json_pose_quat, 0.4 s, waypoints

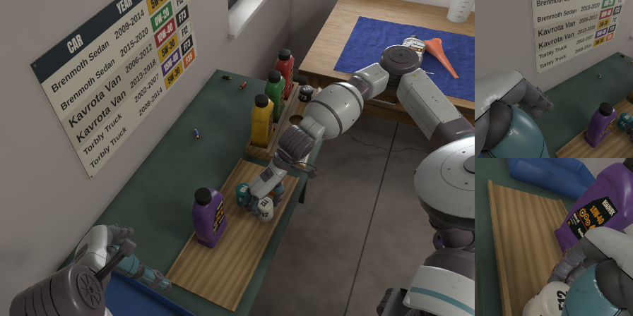R 636 21 64, -1 0 -100, 49 87 0, 48, tips 22 22 153, 30 90 154, 6 90 154. L 618 476 467, -19 -48 -86, -97 24 8, 119, tips 21 14 152, 30 -130 154, 6 -130 154. Camera 250 640 1132, 41 -52 -75, -82 -58 -4
{"right": {"position": [0.636, 0.021, 0.064], "rotation": [0.003, -0.255, -0.967, 0.001], "gripper": 0.048, "thumb": [0.022, 0.022, 0.153], "index": [0.030, 0.090, 0.154], "middle": [0.006, 0.090, 0.154]}, "left": {"position": [0.618, 0.476, 0.467], "rotation": [0.233, 0.604, -0.751, 0.131], "gripper": 0.119, "thumb": [0.021, 0.014, 0.152], "index": [0.030, -0.130, 0.154], "middle": [0.006, -0.130, 0.154]}}

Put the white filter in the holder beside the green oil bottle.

{"right": {"position": [0.635, 0.010, 0.106], "rotation": [0.004, -0.292, -0.956, 0.001], "gripper": 0.033, "thumb": [0.024, 0.055, 0.145], "index": [0.029, 0.068, 0.148], "middle": [0.006, 0.078, 0.151]}, "left": {"position": [0.618, 0.477, 0.467]}}
